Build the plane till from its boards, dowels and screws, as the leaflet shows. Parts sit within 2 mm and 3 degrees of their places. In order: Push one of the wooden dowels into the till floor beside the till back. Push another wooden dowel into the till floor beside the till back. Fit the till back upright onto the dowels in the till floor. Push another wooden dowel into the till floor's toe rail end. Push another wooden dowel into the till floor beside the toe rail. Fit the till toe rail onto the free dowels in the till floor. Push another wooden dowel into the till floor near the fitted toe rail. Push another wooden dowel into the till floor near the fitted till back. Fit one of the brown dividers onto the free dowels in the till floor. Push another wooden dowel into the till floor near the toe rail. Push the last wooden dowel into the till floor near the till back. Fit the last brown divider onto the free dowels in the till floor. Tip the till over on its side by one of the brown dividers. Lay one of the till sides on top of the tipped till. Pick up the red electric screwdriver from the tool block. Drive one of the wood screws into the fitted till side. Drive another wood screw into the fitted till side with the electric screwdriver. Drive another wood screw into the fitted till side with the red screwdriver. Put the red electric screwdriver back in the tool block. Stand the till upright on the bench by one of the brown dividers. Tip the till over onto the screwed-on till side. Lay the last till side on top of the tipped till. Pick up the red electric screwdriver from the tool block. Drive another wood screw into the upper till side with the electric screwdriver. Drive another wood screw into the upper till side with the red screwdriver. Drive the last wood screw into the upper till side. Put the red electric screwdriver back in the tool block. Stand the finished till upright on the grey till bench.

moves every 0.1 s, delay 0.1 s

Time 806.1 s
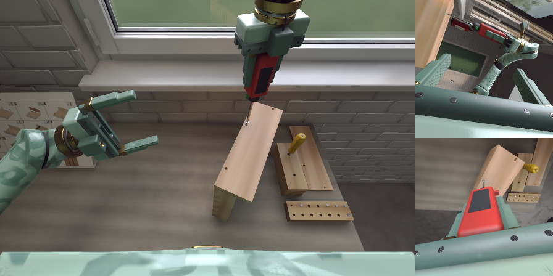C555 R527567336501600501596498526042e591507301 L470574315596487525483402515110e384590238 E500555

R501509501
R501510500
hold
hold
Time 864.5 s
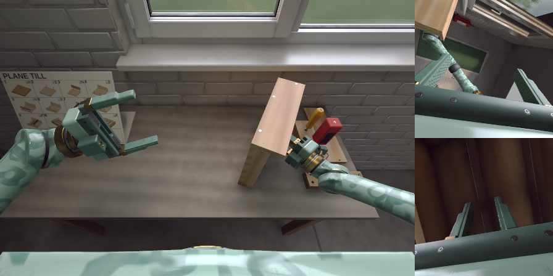C555 R556630350436499577500600501038e619584258 L470574315596487525483403515110e384590237 E500555

R490500511499500500500
R493499508
R497499505
hold
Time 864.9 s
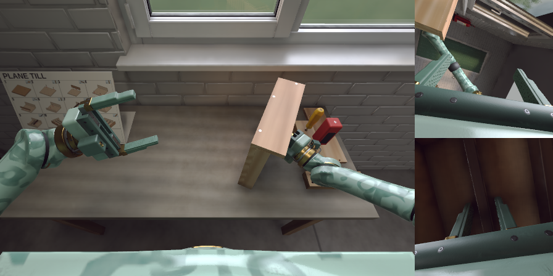C555 R552630354436500577500600500038e616585261 L470574315596487525483403515110e384590237 E500555

hold
R500500499500500500462
hold
hold
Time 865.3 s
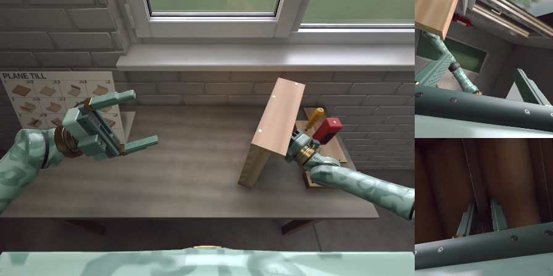C555 R552630354436500577500600500014e616586262 L470574315596487525483403515110e384590237 E500555

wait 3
R499497500
R498496500500500499500
R494493500499500497500
R489491500497499493500
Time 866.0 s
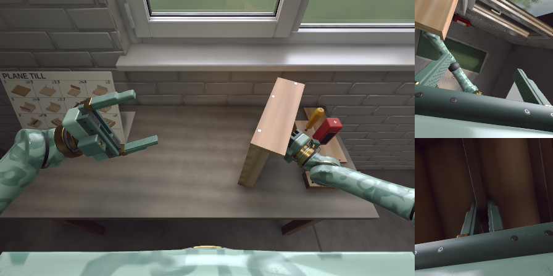C555 R551630354436501577501600499014e616585261 L470574314596487525483403515110e384590237 E500555

R482491501495497488500
R479492502494495485500
R479490502494494484500
R481492502494493483500
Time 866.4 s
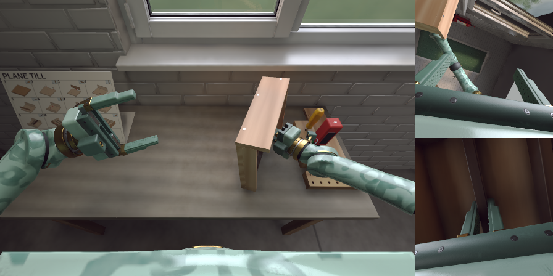C555 R544630355435522573522597490014e618583262 L470574314596487525483403515110e384590237 E500555

R484495502496492483500
R486500501497490483500
R490503501497490483500
R493506501497490482500e493477530
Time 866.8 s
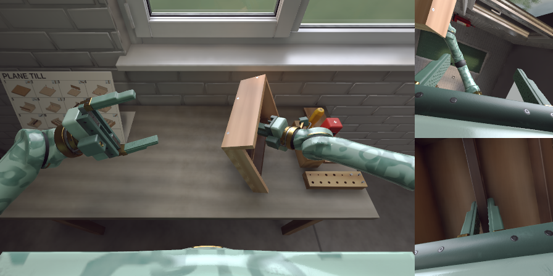C555 R537632355435547560549586486014e618575272 L470574314596487525483403515110e384590237 E500555

R496509499498490481500e490482526
R497511498499490481500e488486523
R499513499500491481500e487491520
R500516498500492481500e484497519
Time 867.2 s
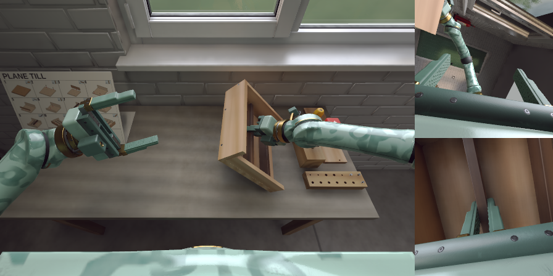C555 R535638355444567548574567492014e614566284 L470574315596487525483403515110e384590237 E500555

R501519497500493480500
R502522497500494479500
R502526497500496478500
R501527498500498479500
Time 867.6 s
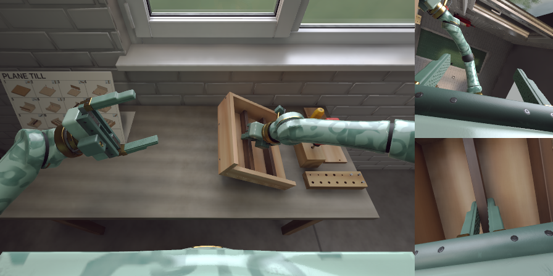C555 R536651355466584543593538499014e604567292 L470574314596487525483403515110e384590237 E500555

R501527498500499480500
R500525498501499481500
R500524497500500484500
R499520497500500487500
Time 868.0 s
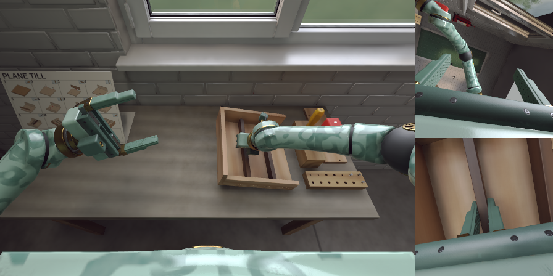C555 R535664355490590543599511500014e590574296 L470574314596487525483403515110e384590237 E500555

R500515497500500491500
R500509498500500494500
R501502498
R501501498
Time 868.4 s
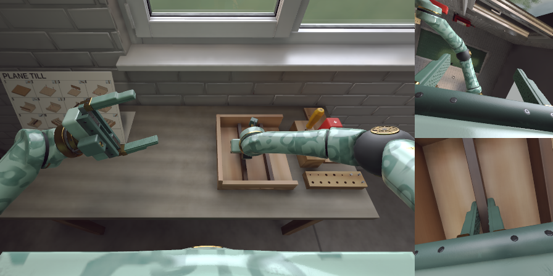C555 R535669355500590543600501500014e584577297 L470574315596487525483403515110e384590237 E500555

hold
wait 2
R501504498500500500524
R501501497
R501495495
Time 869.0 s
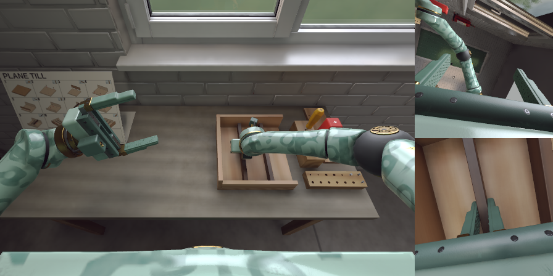C555 R535669355500590543600500500023e584577297 L470574315596487525483403515110e384590237 E500555

R500481492
R501471487499500501500
R504461486497499503500
R509454487495498506500
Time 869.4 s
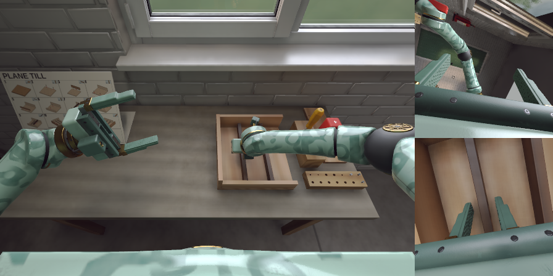C555 R536661351499591543600501500038e593571297 L470574315596487525483403515110e384590237 E500555

R514448490492497510500
R520444491489497514500
R523441492486496517500
R525441491484496518500
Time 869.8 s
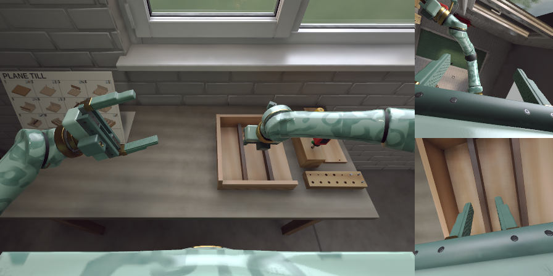C555 R541642347486593533599514503038e606560294 L470574315596487525483403515110e384590237 E500555

R527442491483495519500
R527448491483495520500
R522459493486496517500
R516472495489497512500
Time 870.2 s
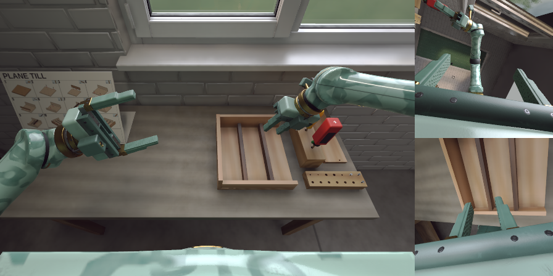C555 R553618344460591510592540503038e620548285 L470574315596487525483403515110e384590237 E500555

R508485497494498507500
R502494499
hold
hold
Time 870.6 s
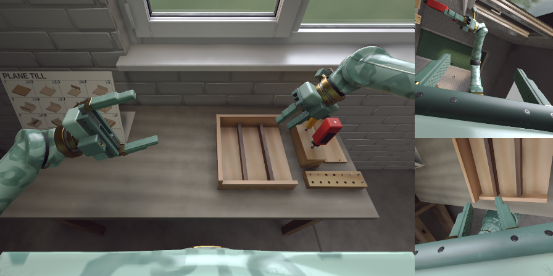C555 R557611342450587500587550501038e623547282 L470574315596487525483403515110e384590237 E500555

hold
hold
B502493506
B507482516
B512469528
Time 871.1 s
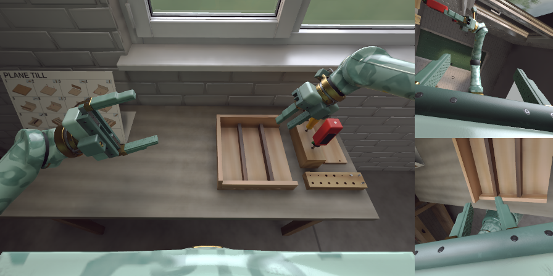C555 R557611343450587500587550501038e623547281 L470574315596487525483403515110e384590238 E500555

B516458537
B519449545
B522444550
B523442552
